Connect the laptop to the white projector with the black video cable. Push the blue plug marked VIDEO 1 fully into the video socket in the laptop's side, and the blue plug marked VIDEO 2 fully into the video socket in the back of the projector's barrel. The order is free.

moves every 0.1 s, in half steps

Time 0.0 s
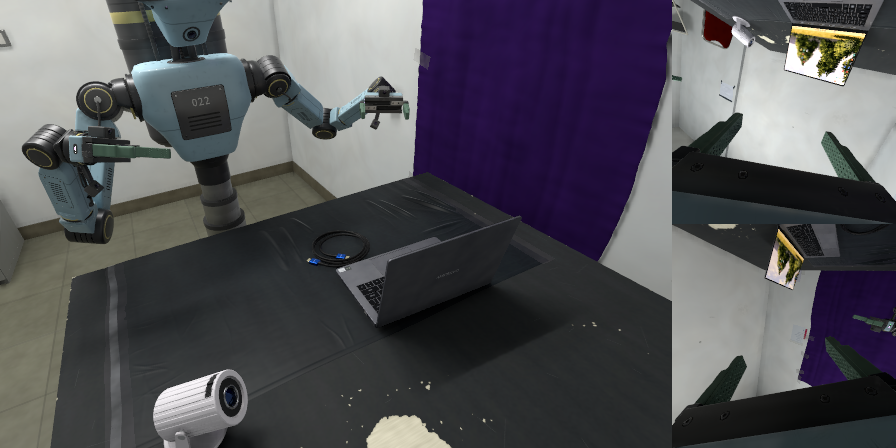C532 R407562427599507488509539592110e330623464 L529576511494507400600506494110e484609609

hold
hold
L500502494499502498500
L499504485500504494500
L499506479499504490500
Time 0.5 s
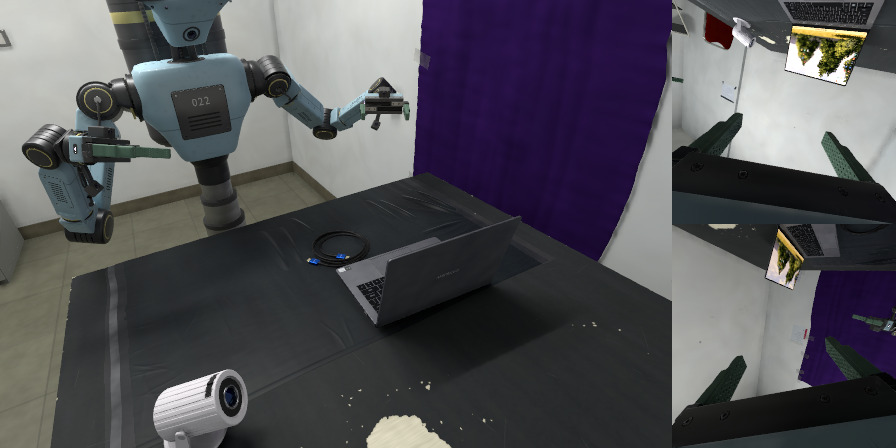C532 R407562427599507488509539592110e330623464 L529576509492507401600504492110e485609608

L498506471499506485500e516508478
L495508461500510483500e523508469
L494512453499512479500e528506465
L492512446499514473500e531506462
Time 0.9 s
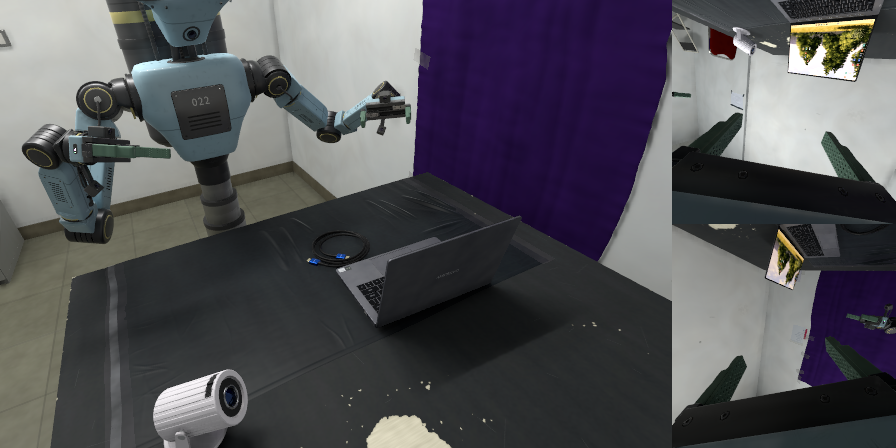C532 R407562427599507488509539592110e330623464 L528578501486508401599491486110e490611602

L491512437498514469500e536504456
L487512432498516465500e538500451
L484514429499518460500e541496448
L483512426500520456500e544490444
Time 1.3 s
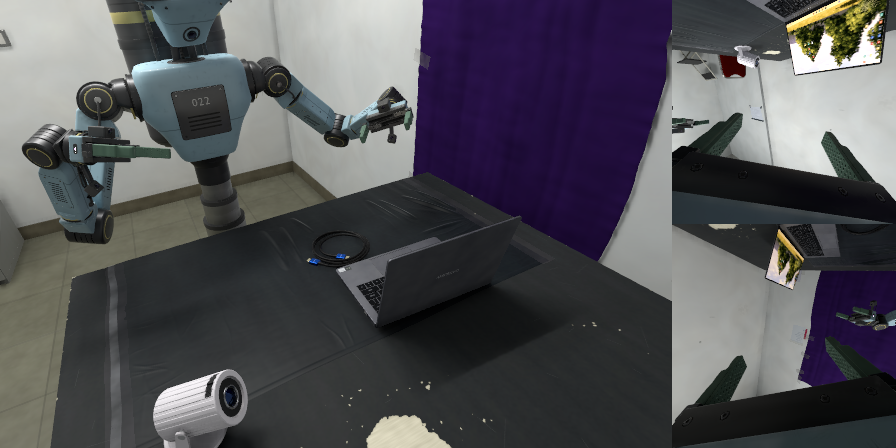C532 R407562427599507488509539592110e330623463 L526581487476511404590465474110e498611591

L482512424500522451500e546484442
L480514424501522447500
L481516426502524444500
L484518429501524441500
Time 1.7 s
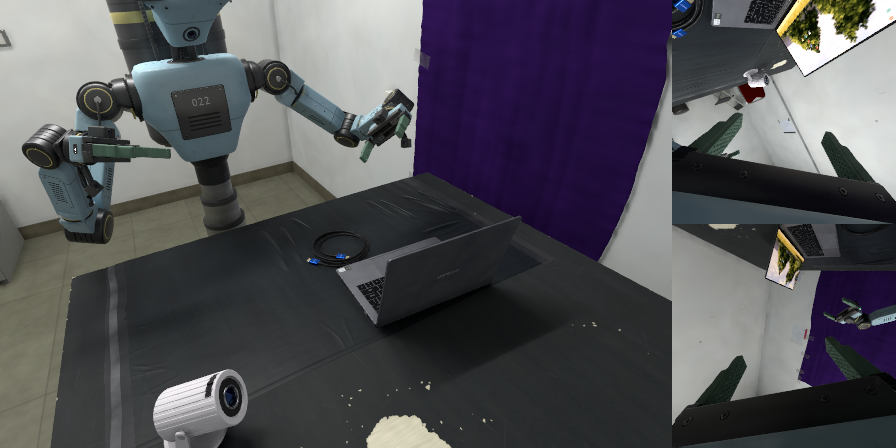C532 R407562427599507488509539592110e330623464 L521584470466523409563433460110e508606578

L490518436501524436500e541462448
L497520442502524434500e543452453
L506520451504524433500e541448458
L517522458506526430500e536446462
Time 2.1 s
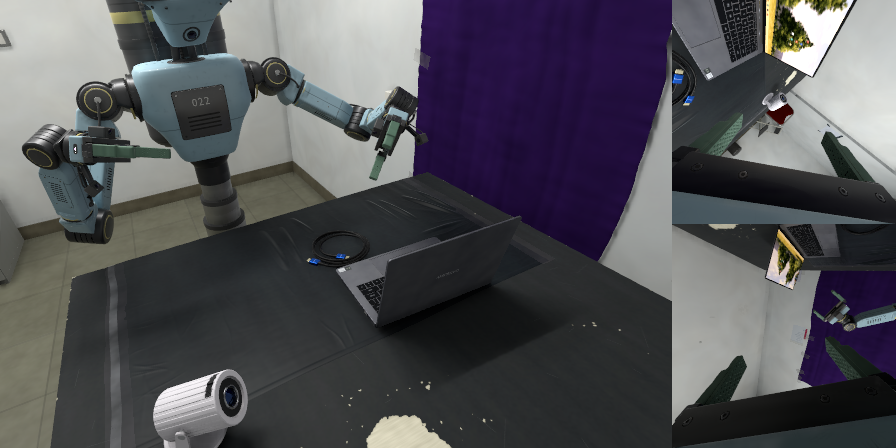C532 R407562427599507488509539592110e330623464 L521589457466542416515414451110e517597567

L529520467506526430500e533442467
L539520478508524432500e529442473
L551518489511522433500e525444481
L561514498512522437500e522444484
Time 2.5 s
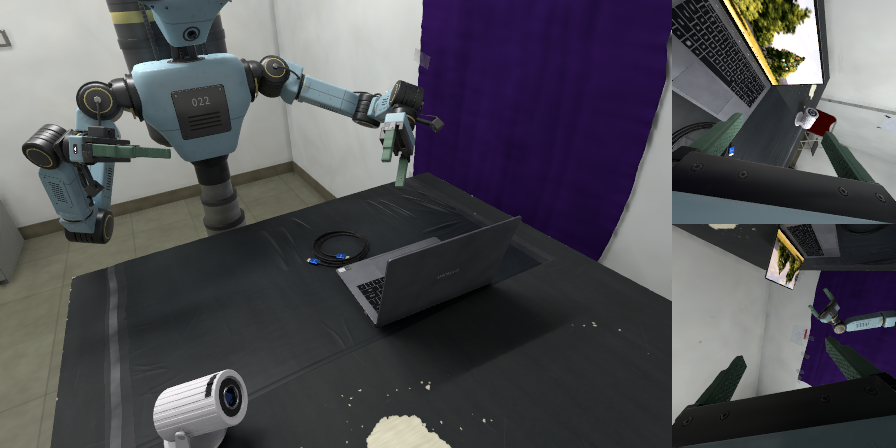C532 R407562427599507488509539592110e330623464 L529593451478562425460424448110e524584561

L568512506515520440500e518444492
L573508515516518442500e516446497
L577504522517518445500e513452500
L577500528517516452500e511456501
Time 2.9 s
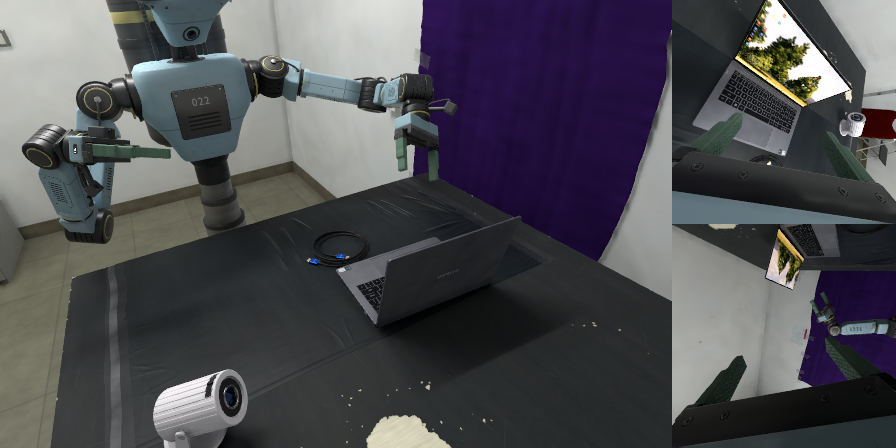C532 R407562427599506488509539592110e330623464 L546595454499576435425456450110e527573560

L577496533517514456500e508460506
L574494536518512460500e506464506
L566494537518510466500e505468507
L559494537517508471500e503472509
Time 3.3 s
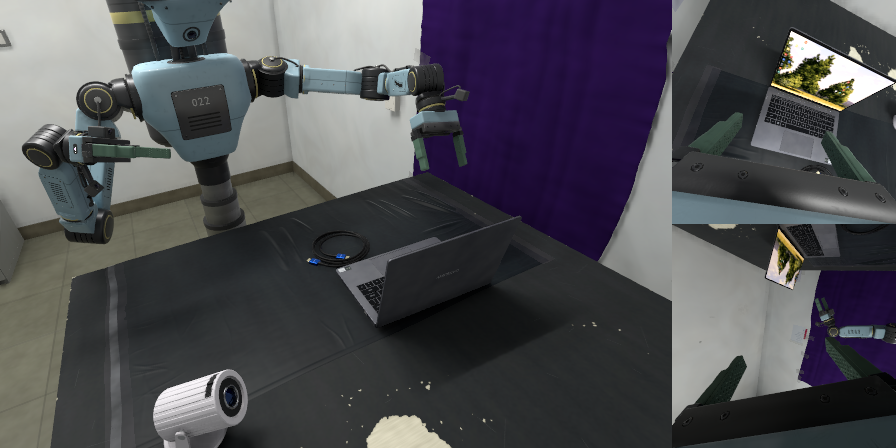C532 R407562427599507488509539592110e330623464 L562594462517582445412488455110e529565561

L552494535515508476500e503478508
L545494531512506481500e501480510
L536494526509504484500
L526494519509502489500
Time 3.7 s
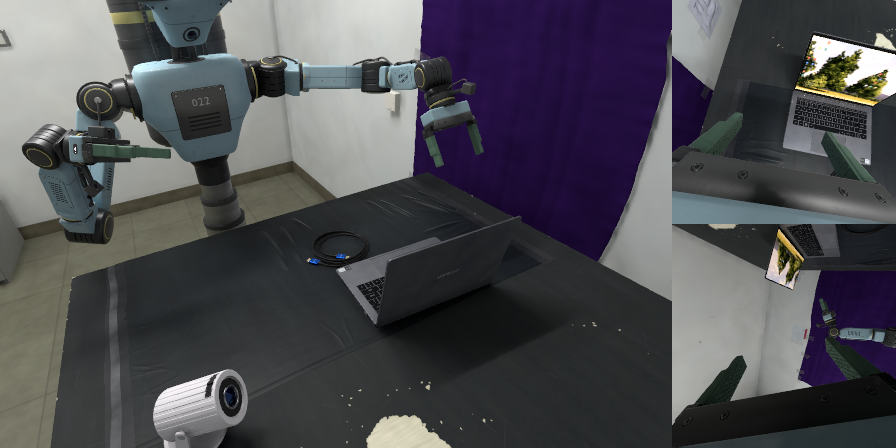C532 R407562427599506488509539592110e330623463 L572593469528583452409507459110e529560563

L515498512506500494500
L506500504
hold
L500500500
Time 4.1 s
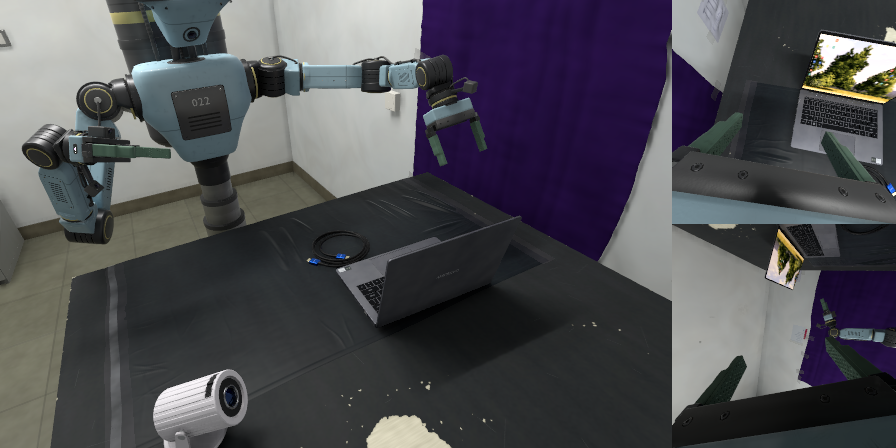C532 R407562427599507488509539592110e330623463 L574593470530583454409510459110e529560563

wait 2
R501498502
R506492504501496497500
R514484510504492492500e502494493
R520472516506486485500e501492489 L500500500
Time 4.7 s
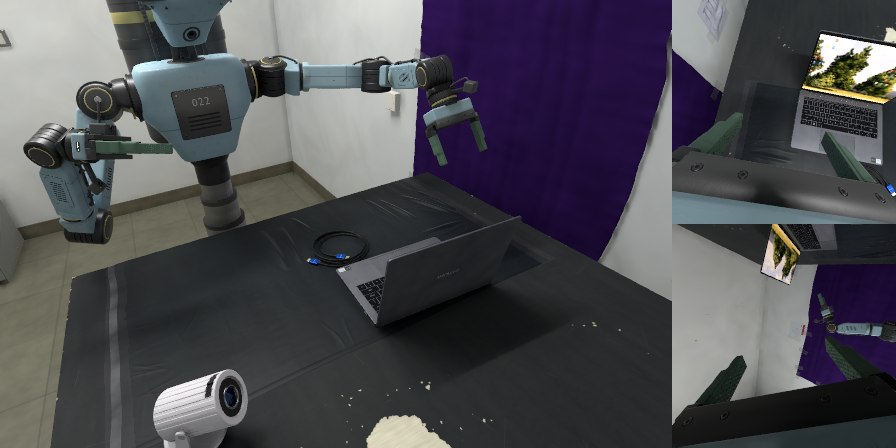C532 R410559428600503492506537593110e331623463 L574593470530583454409510459110e529560563

R525460523511480482500e505490484
R529450528514476478500e507486478
R532442531519472474500e508482474
R531432534524468471500e509480471
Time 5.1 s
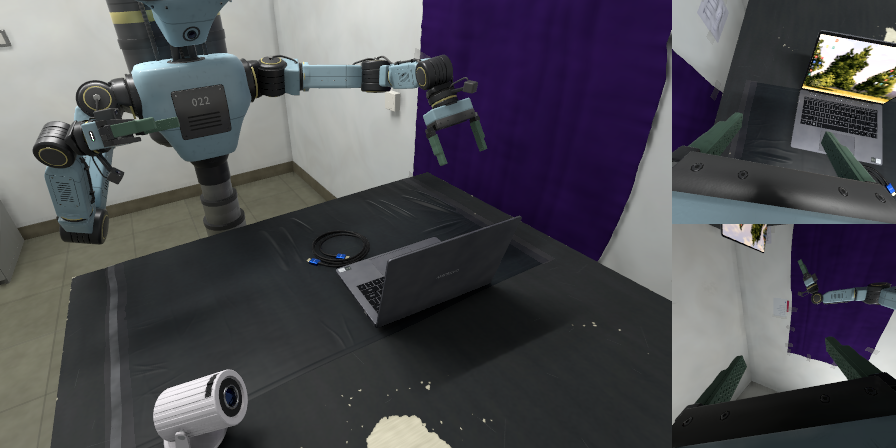C532 R416547435598485511493525596110e332619458 L574593470530583454409510459110e529560563

R529426530532466470500e510476467
R527422522538466470500e511472464
R525420510545466472500e513470464
R526422495555466475500e512464462
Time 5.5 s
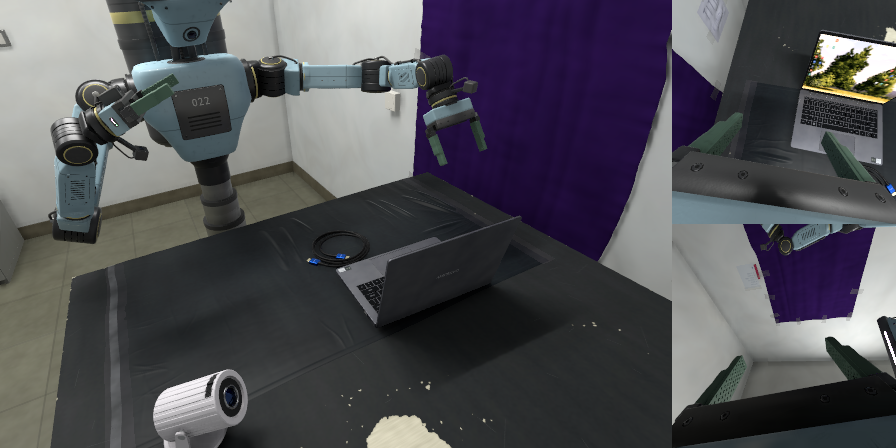C532 R422530439586458527469499595110e335613450 L574593470530583454409510459110e529560563

R528426478562468478500e510462463
R535438454568472483500e510458463
R543454434573476490500e508456463
R551472415578482499500e507454464
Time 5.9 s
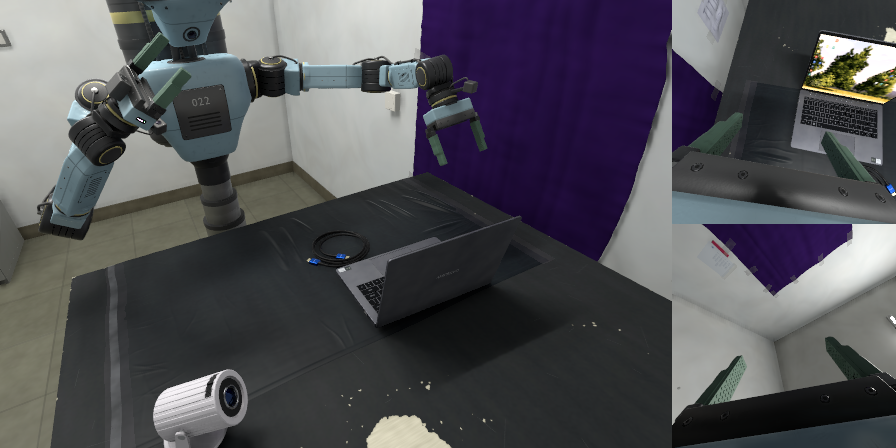C532 R431517428576437515449456574110e337604441 L574593470530583454409510459110e529560563

R560494397582490505500e505450466
R564520385584498509500e502450470
R563546377586502515500
R558572374586506521500
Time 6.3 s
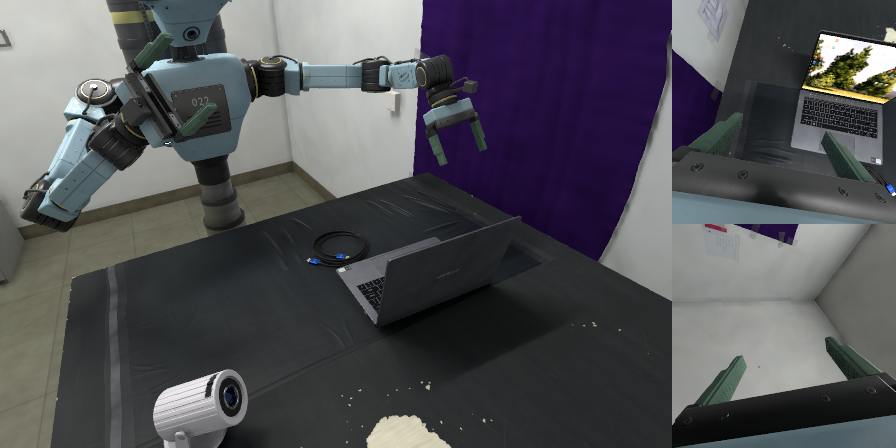C532 R445523402581446478453417530110e338593434 L574593470530583454409510459110e529560563

R544588377584512522500
R528600385582518523500
R510608393580522523500
R492612403574526523500
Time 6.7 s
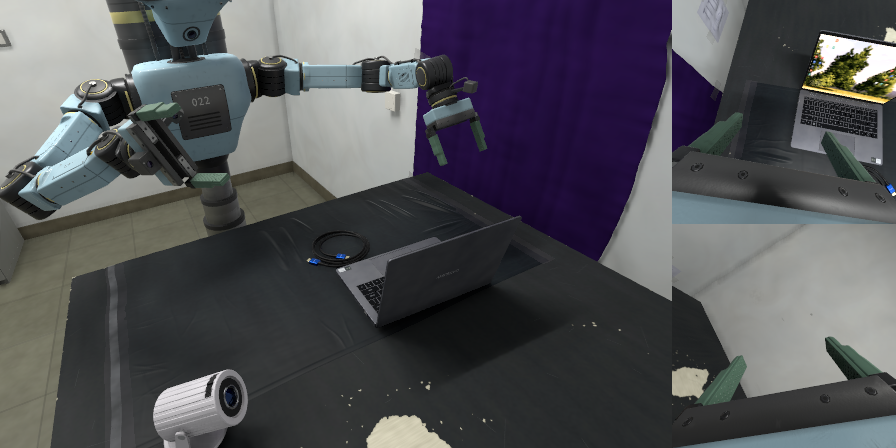C532 R450546377582485444469407479110e338580429 L574593470530583454409510459110e529560563

R474610414567528523500
R462602426562530521500e496456489
R452590440555532517500e492454490
R446578453546530516500e493460492
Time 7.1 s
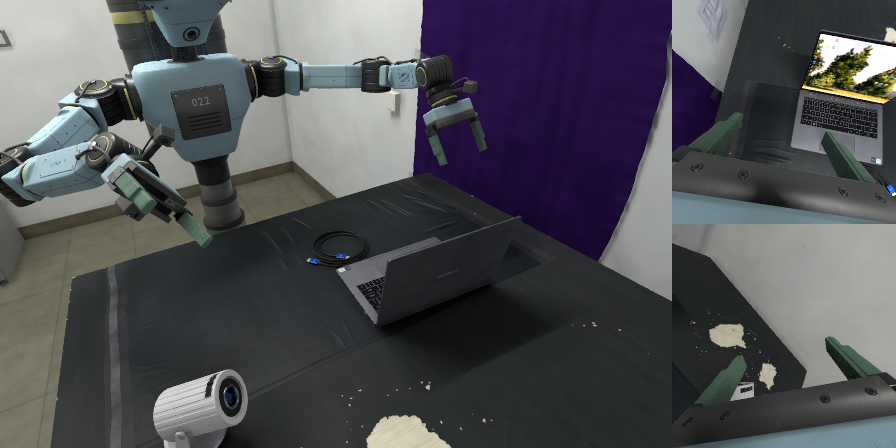C532 R442567361566524429473420447110e337571426 L574593470530583454409510459110e529560563

R445566464539526514500e494466494
R453552474532522512500e499476496
R459538480525520510500e499482498
R470526487517514507500e499486498
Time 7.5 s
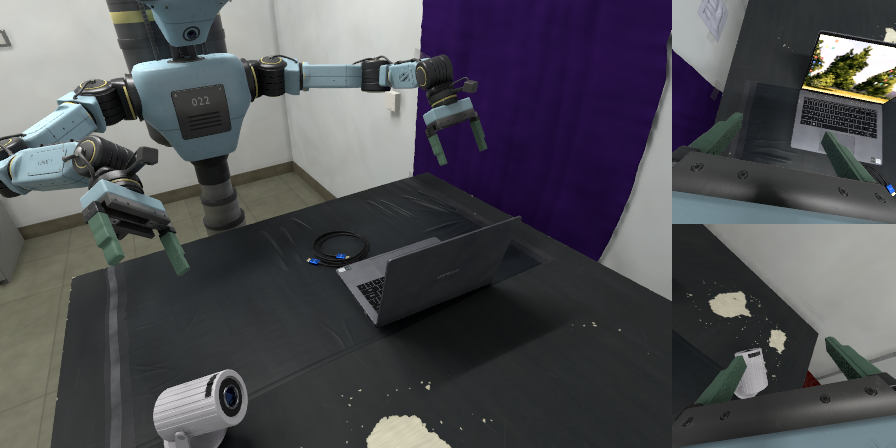C532 R432577356553544427469430435110e336565426 L574592470530583454409510459110e529560563

R481516494510508503500e497492499
R490508497505504502500e500496500
Re502498499
hold
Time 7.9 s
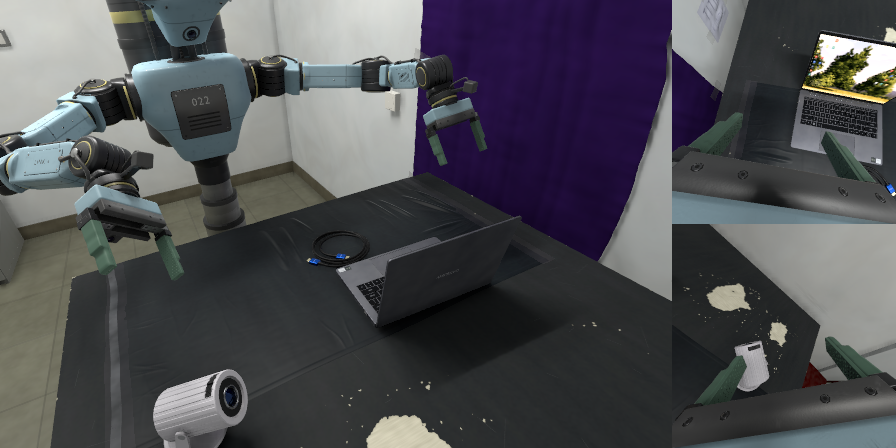C532 R430580355549549428468433433110e335564425 L574593470530583454409510459110e529560563

hold
hold
hold
L500502500
R500508500e500506500 L500508500e501504502
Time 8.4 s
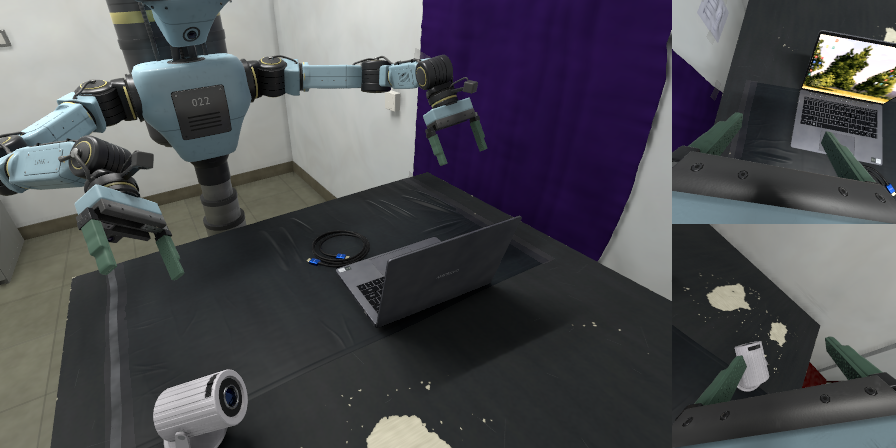C532 R430579355549549428468433433110e335564425 L574593470530583454409510459110e529560563

R500522500e500520500 L500520500e501518502
R500534500e500534500 L500532500e500532500
R500544500e500540500 L500544500e500540500
R500550500e500544500 L500550500e501542502
